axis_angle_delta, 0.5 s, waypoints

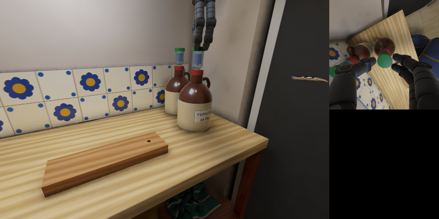R 679 139 300, 0 0 -100, -92 -39 0, 41, tips 0 -32 177, 15 31 178, -15 31 178. Base. Head 23 21. Camera 139 35 277, 86 36 -36, 39 -92 0

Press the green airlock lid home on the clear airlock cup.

position: -2.7 -1.0 1.0; gripper: 4.2; thumb: 0.0 -0.1 0.0; index: 0.0 0.0 0.0; middle: 0.0 0.0 0.0
base: 0.0 0.0 0.0
head: -0.1 0.1
